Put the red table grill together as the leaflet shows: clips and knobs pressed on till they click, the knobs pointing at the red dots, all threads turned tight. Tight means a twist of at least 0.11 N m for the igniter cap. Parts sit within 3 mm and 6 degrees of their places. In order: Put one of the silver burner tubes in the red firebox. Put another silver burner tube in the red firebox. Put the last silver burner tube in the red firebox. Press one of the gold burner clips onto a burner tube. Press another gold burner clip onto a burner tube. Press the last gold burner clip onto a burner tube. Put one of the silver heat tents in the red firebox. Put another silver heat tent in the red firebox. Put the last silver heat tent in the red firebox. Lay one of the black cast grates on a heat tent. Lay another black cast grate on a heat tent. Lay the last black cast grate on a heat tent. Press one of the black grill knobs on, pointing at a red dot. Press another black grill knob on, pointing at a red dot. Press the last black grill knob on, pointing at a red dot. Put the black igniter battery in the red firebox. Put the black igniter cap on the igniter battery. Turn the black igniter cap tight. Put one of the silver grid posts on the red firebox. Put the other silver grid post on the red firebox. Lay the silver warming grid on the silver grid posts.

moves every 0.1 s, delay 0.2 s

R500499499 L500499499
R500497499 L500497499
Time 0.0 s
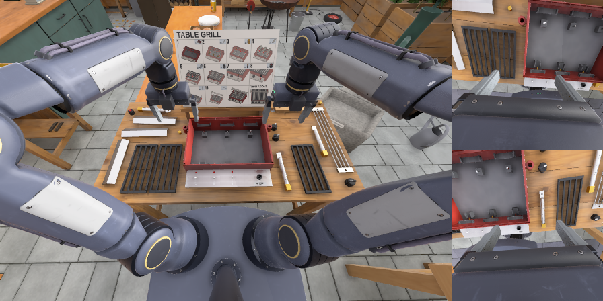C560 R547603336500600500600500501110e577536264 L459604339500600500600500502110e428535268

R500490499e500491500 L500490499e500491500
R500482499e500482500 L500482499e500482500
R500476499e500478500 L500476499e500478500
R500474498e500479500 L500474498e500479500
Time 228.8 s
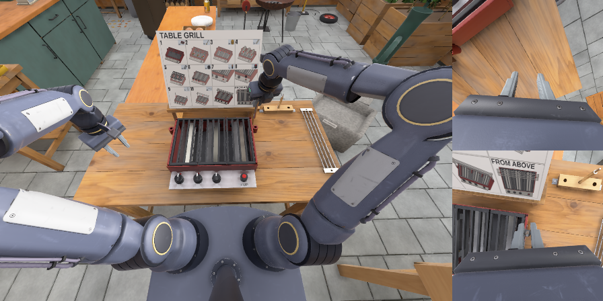C560 R528619373492594533597500525011e574544290 L403629323500600500446500416037e420536255

R440499494500494501500
R440499495500493501500
R441499496501493500500
R440499495501494500500
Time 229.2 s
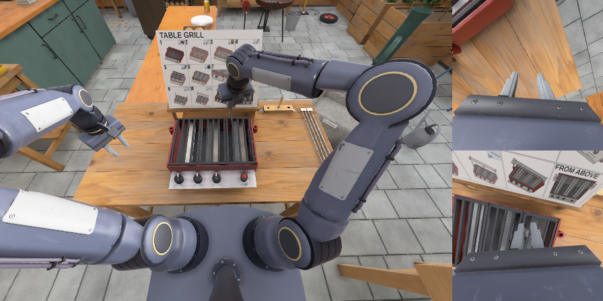C560 R501618371489594532594500534011e563546299 L403629323500600500446500416037e420536254

R439499495500494501500
R439500495500494501500e459517516
R440501495500494500500e456519514
R440502495501494500500e452521510
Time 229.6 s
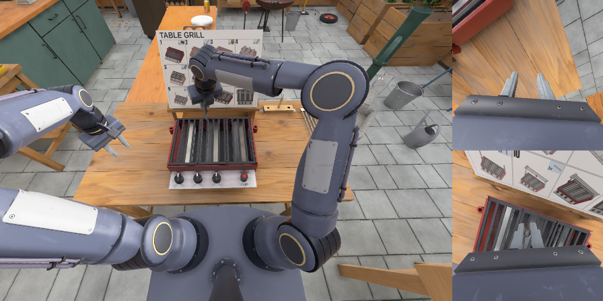C560 R475618370486594530590500543011e546551306 L403629323500600500446500416037e420536254

R443503495501495501500
R448506495500496501500
R460509496
R472512497
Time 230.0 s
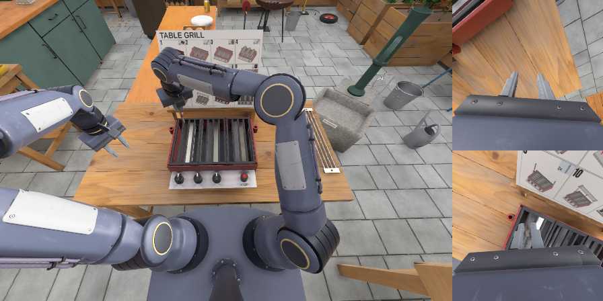C560 R448620368483594529586500550011e526560310 L403629323500600500446500416037e420536254

R484509498
R494504499
hold
hold
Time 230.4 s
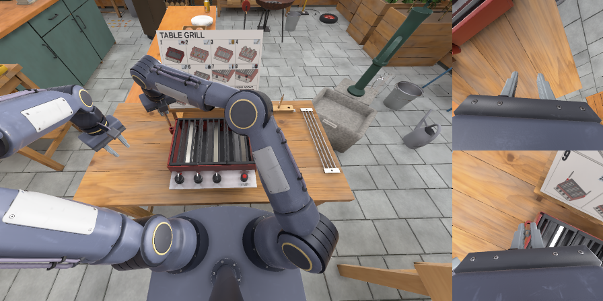C560 R435624367483594529586500552011e513568310 L403629323500600500446500416037e420536254

hold
hold
R502499499
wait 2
R502498499
hold
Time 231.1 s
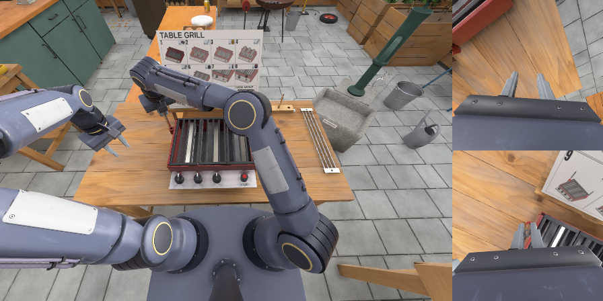C560 R435625367483594529586500552011e513568310 L403629323500600500446500416037e420536254

hold
R502506499
R502513500499500499500
R502514500
